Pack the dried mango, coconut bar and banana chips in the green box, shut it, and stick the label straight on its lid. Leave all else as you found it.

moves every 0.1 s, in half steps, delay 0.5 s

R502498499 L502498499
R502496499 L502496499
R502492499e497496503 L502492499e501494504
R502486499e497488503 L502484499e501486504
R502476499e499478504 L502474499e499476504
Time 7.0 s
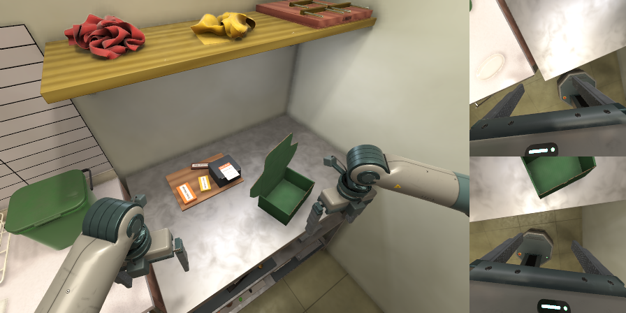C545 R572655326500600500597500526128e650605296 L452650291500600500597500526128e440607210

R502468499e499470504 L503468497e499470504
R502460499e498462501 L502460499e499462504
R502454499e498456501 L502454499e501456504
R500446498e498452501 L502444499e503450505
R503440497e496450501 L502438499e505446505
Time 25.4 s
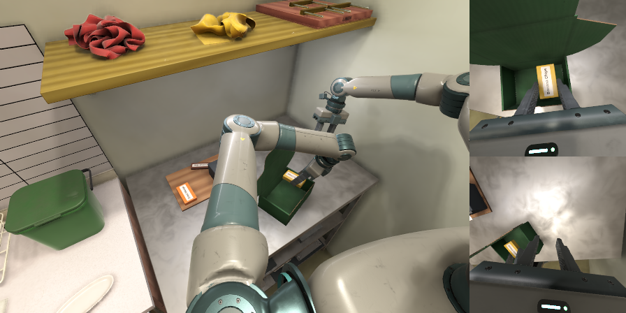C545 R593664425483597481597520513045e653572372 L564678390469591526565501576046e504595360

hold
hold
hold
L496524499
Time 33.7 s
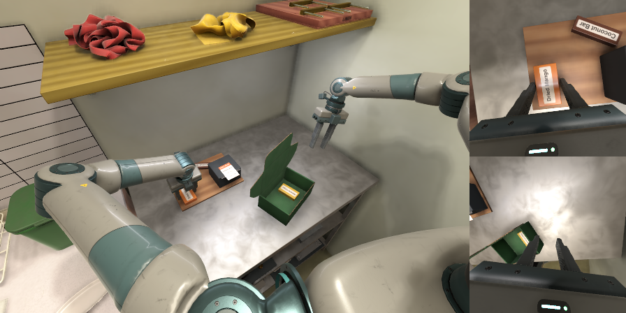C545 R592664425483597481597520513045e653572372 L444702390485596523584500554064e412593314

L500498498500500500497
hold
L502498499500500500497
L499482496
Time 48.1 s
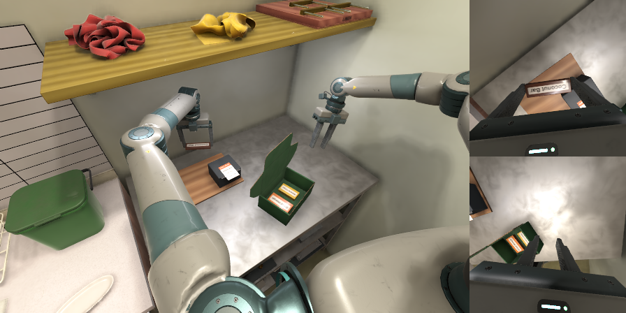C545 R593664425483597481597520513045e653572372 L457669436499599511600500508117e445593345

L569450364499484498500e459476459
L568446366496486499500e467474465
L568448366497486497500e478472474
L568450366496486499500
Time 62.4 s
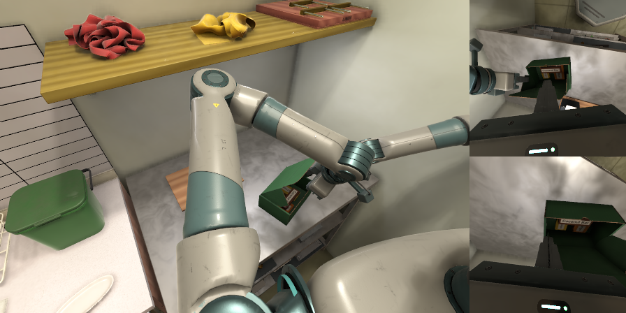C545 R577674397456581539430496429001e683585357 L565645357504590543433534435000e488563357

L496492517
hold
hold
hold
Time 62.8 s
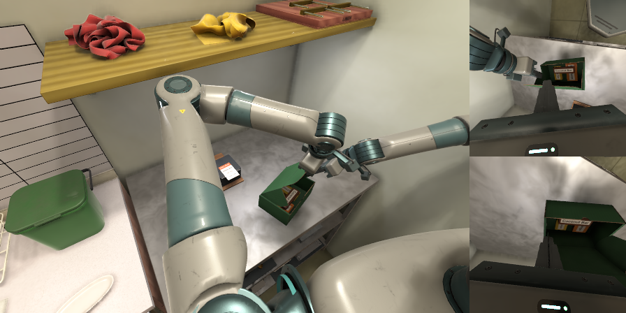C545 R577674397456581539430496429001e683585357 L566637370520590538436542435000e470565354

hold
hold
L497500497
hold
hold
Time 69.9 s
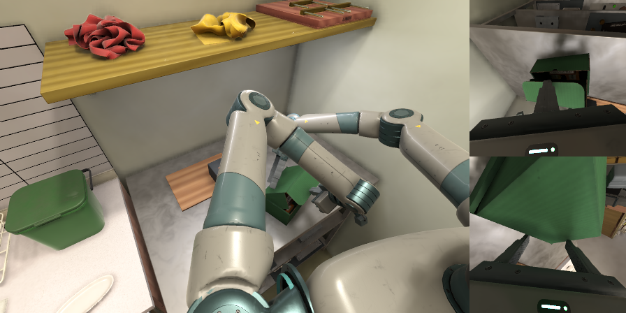C545 R537680385466574442493437423096e627602377 L573667367493578562424536446000e511578359

R501502496504494499500 L480530516487500485500
R501502494506494499500 L480528514484500482500
R502502492508492500500 L483526510482500479500
R504504493510492500500 L488526505482500479500
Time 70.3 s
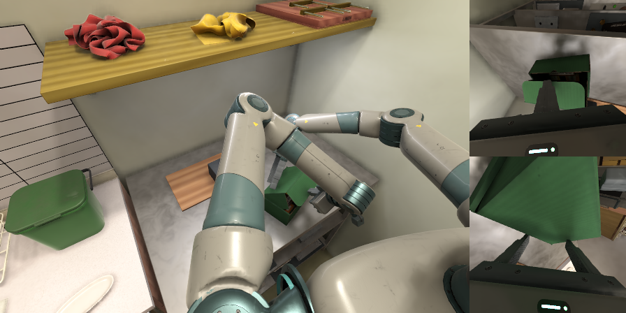C545 R538681385466575444495439421096e627602377 L572670368494579562424536446000e509579360

R504506493513490499500 L491528502484500482500
R504508493515488498500 L497526497485500484500
R504510493515488498500 L501524496487500486500
R504512493515488498500 L503514495490500489500
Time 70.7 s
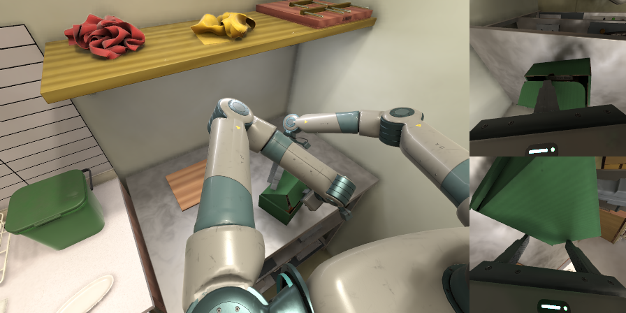C545 R538681384468577445497441420096e627601377 L569676371502584555428539443000e498583360

R504512493516488496500 L506504491493500494500
R502512492516488496500 L520494478492498498500
R502512492516490494500 L530488462487498503500
R501512494516490496500 L518482443480498505500
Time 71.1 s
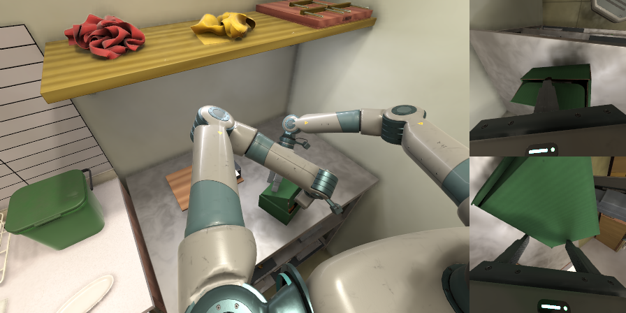C545 R538682384471581449502447415096e627599377 L568681372511588546432541439000e486588359

R501510494514492495500 L493478426473498508500
R501510494514492493500 L458476411467498508500
R499510496512492493500 L431476403465496510500
R499512496512492493500 L412474404465496510500
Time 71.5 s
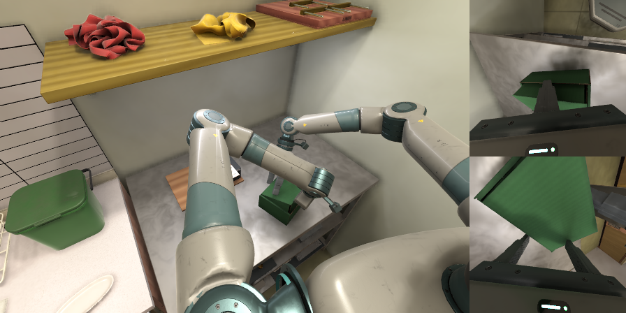C545 R539684383477586454507455411096e627597378 L570682369514590542434540436000e483590359

R497512497510494494500 L404474412467496508500e422470483
R499510498509496496500 L396478439479498503500
R499510498 L389480466491500496500
R499508498 L382484495505500489500
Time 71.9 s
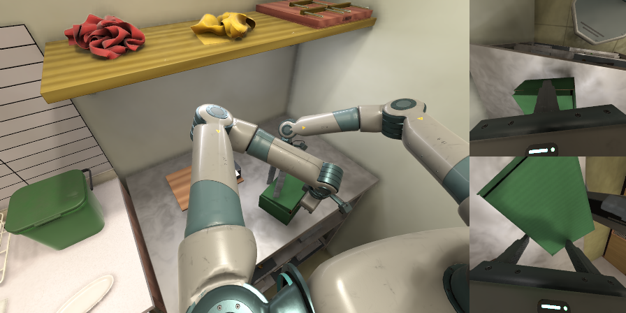C545 R539686382482590461510462408096e625594378 L568678357510596527433526430000e486587359

L382488512512500484500
R499504498 L394490519514500485500
R499504498502500500500 L415490518514500487500
L450494512
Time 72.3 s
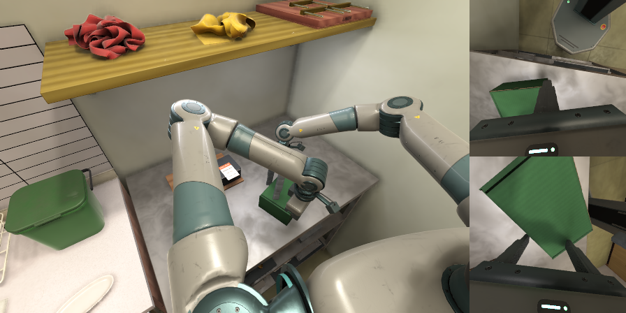C545 R539688382486593465512467406096e622593378 L552674344506599511434512426000e473582357

L478496505
hold
hold
hold
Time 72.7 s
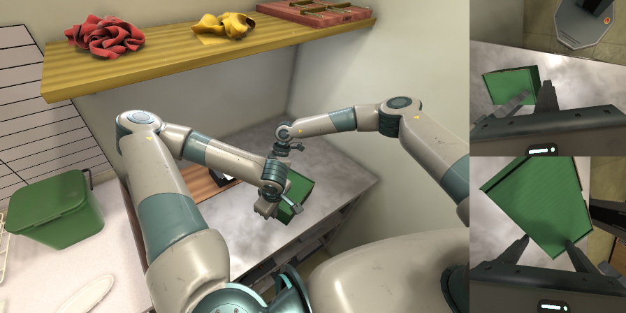C545 R539689382487593465512467406096e622593378 L532672346515597517436523427000e445581345

hold
hold
hold
L502500499
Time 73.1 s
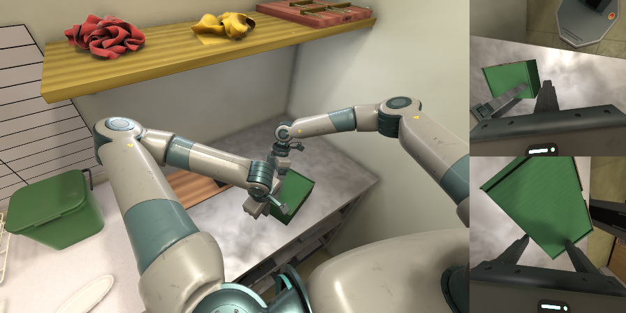C545 R539689382487593465513467407096e622593378 L527672347517597519436526428000e435581339

hold
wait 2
R498478500e498484501 L480498516509504490524
R496454501e500466502 L458500537517506480500e406512423
R495430503502502500500 L430500559527510465500e365522370
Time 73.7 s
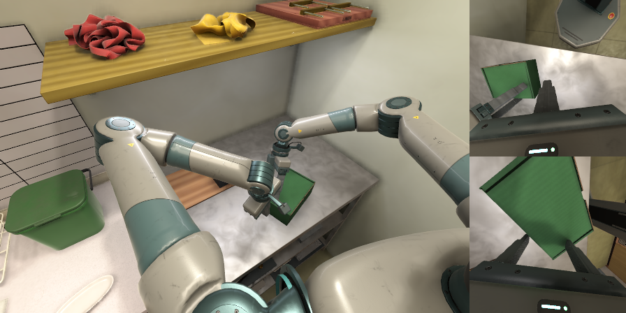C545 R539689382487593465513467407096e622593378 L528672347517597519436526427000e436581339

R496422501500504498460 L415498570535512459500e354528340
R515428508499516498460 L405498577540514454500
R537438515495530495460 L402496581543516453500
R551458521493536494500 L409496574537514458500
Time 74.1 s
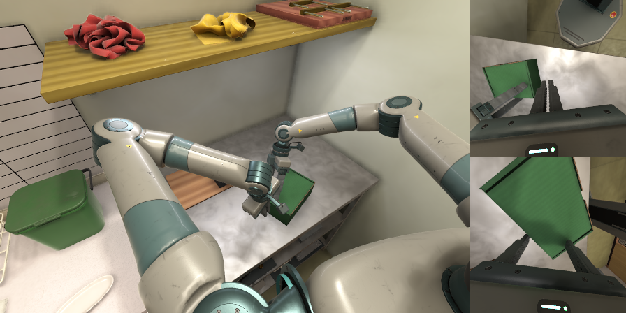C545 R539688383487593465512467406096e621593378 L526672349520596521436529429021e434582338

R551472519491534494500 L427494562531510465500
R543480517493528496500 L444494552526508471500
R540482514495526497460 L449496547525506473500
R540480514495528495460 L442494552528506472500e514446528
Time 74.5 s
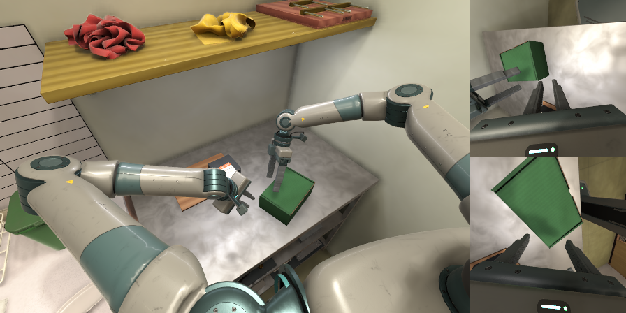C545 R539675384486593467507467406096e623584379 L511672361544582537442557442024e410586313

R544478515493532494460 L433492554528508470500e516464535
R549476518493536494500 L428492556529510468500e513504530
R556472522491542494500 L438512553527512467500
R562470524492546492500 L449538549526512469500e518590535
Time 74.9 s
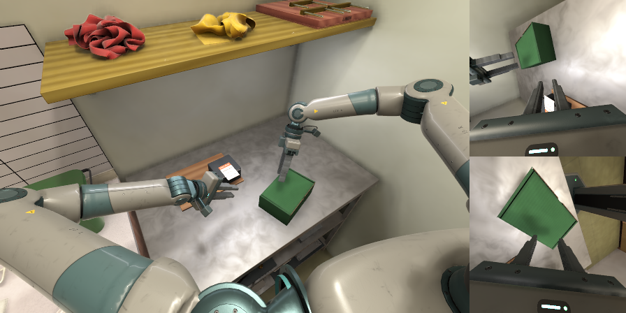C545 R547670387482592466487463408055e632580377 L498672372563563546453578458024e400587294

R562468524490546491500 L471554540520508478500e522598536
R561470521491544494500 L491560527e520592526
R544480515493532494500 L505544514505500495500e516562518
R525488506 L507522504
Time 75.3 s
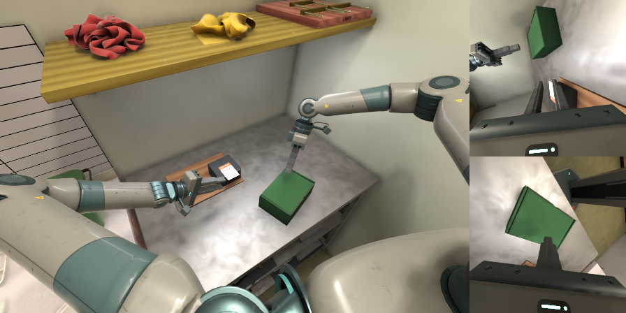C545 R555666390478592466468460414000e640577376 L486671382575541552467591475024e402581297

hold
L502500499500498500500
hold
hold
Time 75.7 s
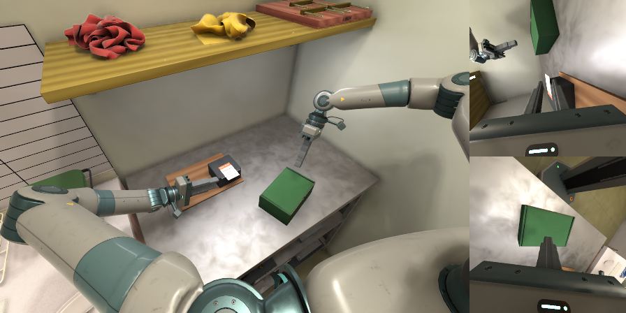C545 R565661395473591468444458429000e650573373 L481681389582527551478596486024e405596302

L515500506500500498500
L531502516503500495500e512538509
L544506523506498493500e518550517
L547508526506498491500
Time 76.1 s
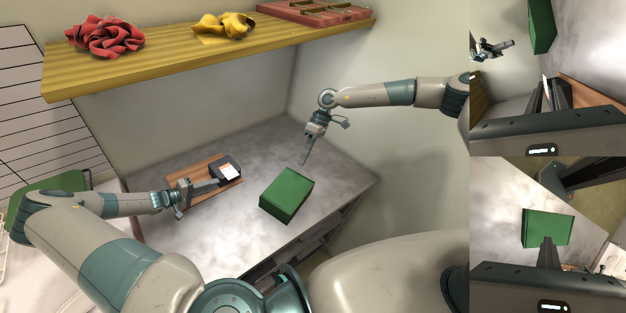C545 R567661396473591468440458432000e653572372 L481683389581526552478597486024e405600303

L543506525507498489500
L538504522507498489500
L533504518506498491500
L529502515506500491500
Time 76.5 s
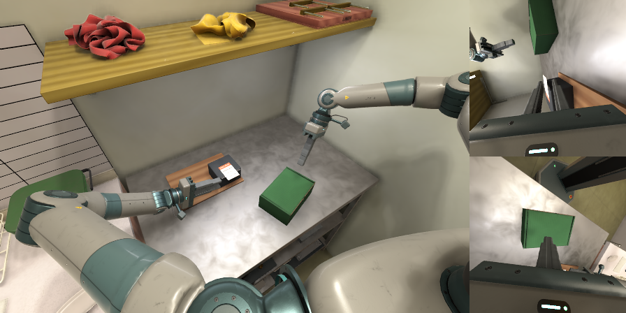C545 R567661395473591468440458432000e653572372 L485683391582524552480597487024e406602304

L522500510506500493500
hold
hold
hold
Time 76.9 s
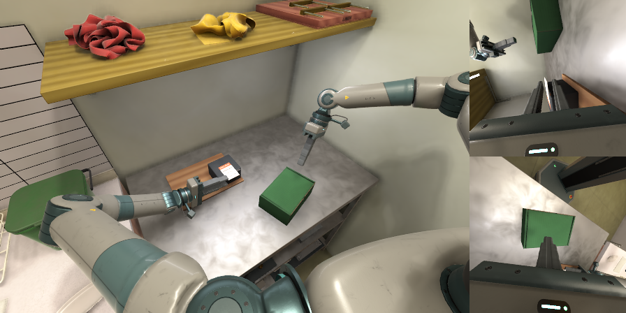C545 R567661396473591468440458432000e653572372 L491685396583517554486599491024e410610307

hold
hold
L502496499500500500476
L502494499
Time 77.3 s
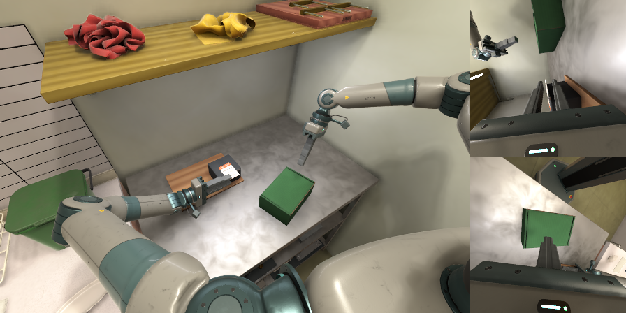C545 R567661396473591468440458432000e653572372 L495685398583512554490599494024e412615309

hold
L500502498
hold
L500498498
L500480498
L502458499
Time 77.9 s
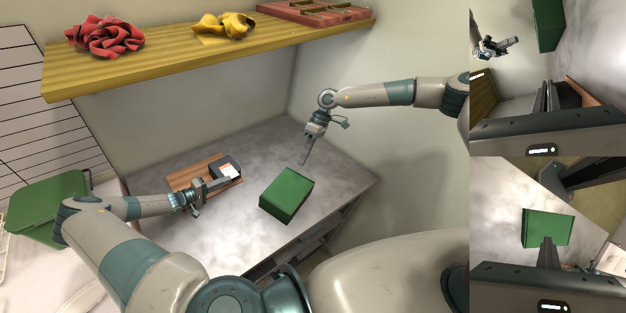C545 R567661395473591468440458432000e653572372 L495684398583511554490599494000e412614309

L505436497
L512430493e483458492
L534434486503496497500e487480486
L565440477506494491500e492512482
L599450465512490484500e500552475
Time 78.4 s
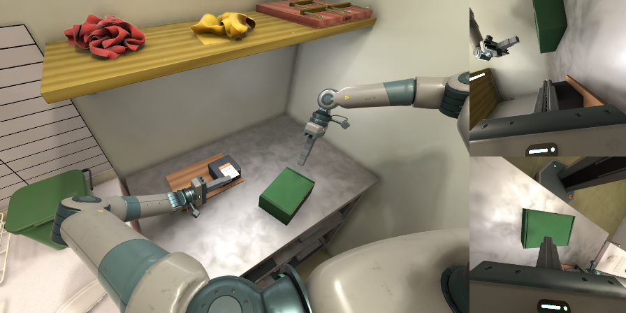C545 R567661396473591468440458432000e653572372 L495684398583512554490599494000e412614308

L622454456515486481500e513588474
L636456451515484479500e525610475
L638458450515484481500e538622479
L639466448514484485500e552624488
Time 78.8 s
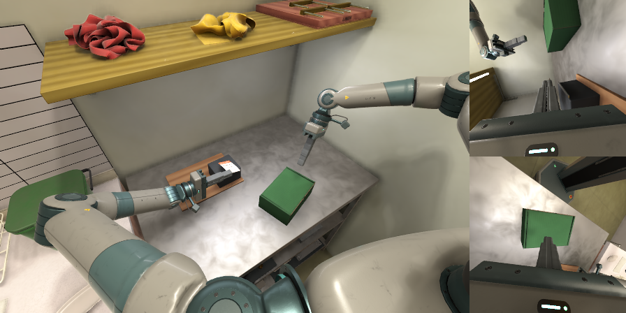C545 R567661395473591468440458432000e653572372 L497673397583512555490599494000e408608306

L636478449509484490500e564616499
L629500454500484500500e567594519
L617520459490486508500e568560543
L606546462481488518500e566514584
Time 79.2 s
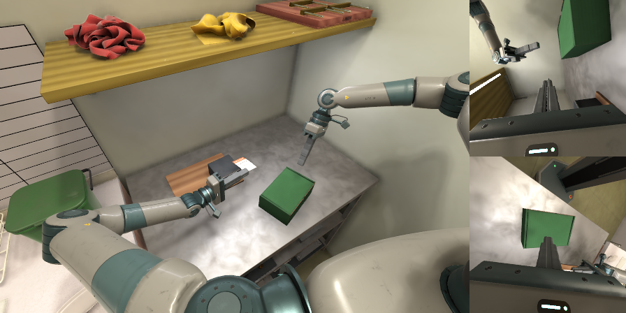C545 R567661396473591468440458432000e653572372 L516665391579499562500600501000e409620300

L597562464473490526500e574474619
L582568469472490530500e578452633
L564562473475492527500e577448620
L538540480483496518500e555460579
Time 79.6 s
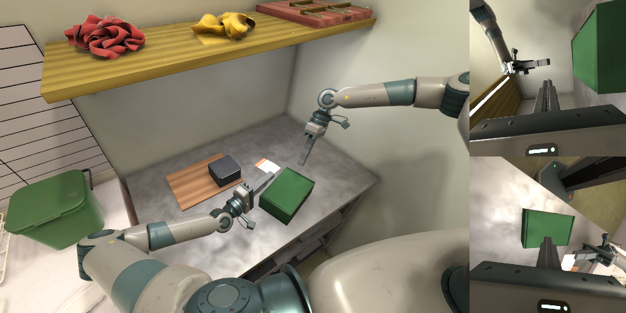C545 R567661395473591468440458432000e653572372 L540661383572491569507600506000e419640299

R501498496 L517518490
hold
hold
hold
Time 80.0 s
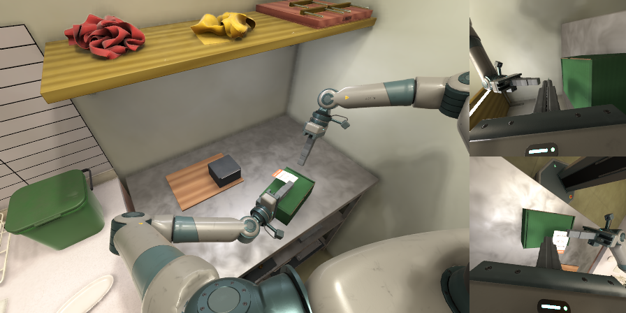C545 R567661396473591468440458432000e653572372 L557670377567509574495600493000e431640317

hold
hold
hold
L500496500
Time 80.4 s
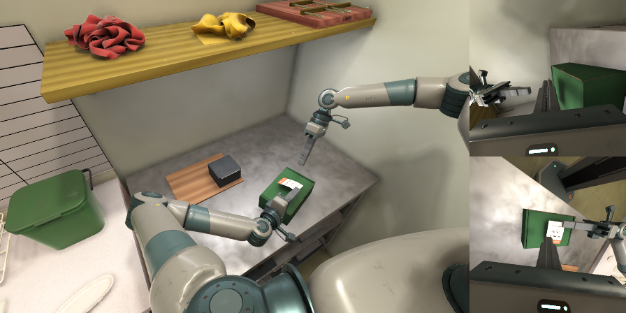C545 R567661396473591468440458432000e653572372 L562675374564519574487598485000e438635326

hold
hold
hold
R484514490 L495510495e500500500
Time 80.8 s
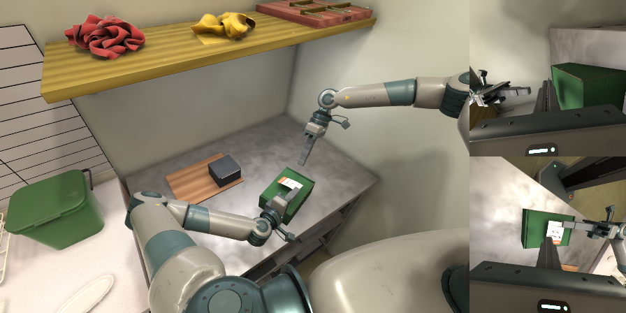C545 R567661396473591468440458432000e653572372 L562675375565520574487598485000e438635326

R467530484 L491520494e500500500
R452546476 L489526495e503498503
R447550474 L493524496e507498506
R443554472 L497522497e507502504
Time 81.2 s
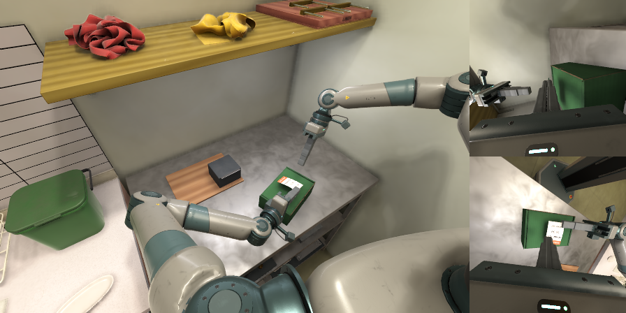C545 R567661396473591468440458432000e653572372 L562675375565519574487598485000e438635327

R444554470 L500520498e506506501
R449552473 L500512498e504506499
R455548474 Le502504499
R469542484
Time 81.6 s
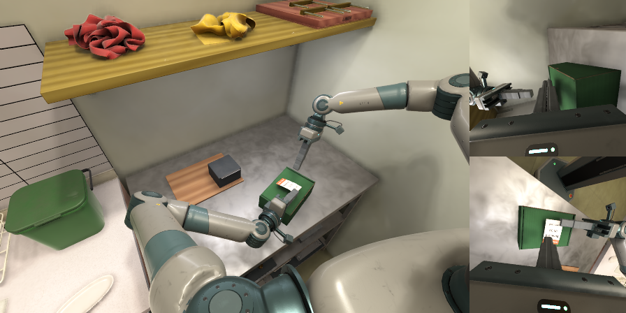C545 R561666393473591468440458432000e649574373 L561678374565519574487598485000e438635327

R482536489
R495530495
R501526496
R503518497
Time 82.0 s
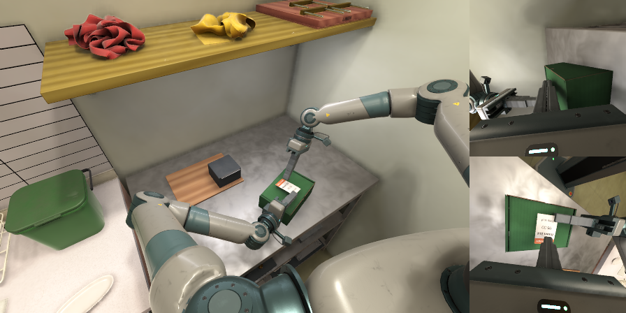C545 R552676389473591468440458432000e641579376 L561681374565519574487598485000e439636327

R500508498
hold
hold
L503498497500500500510
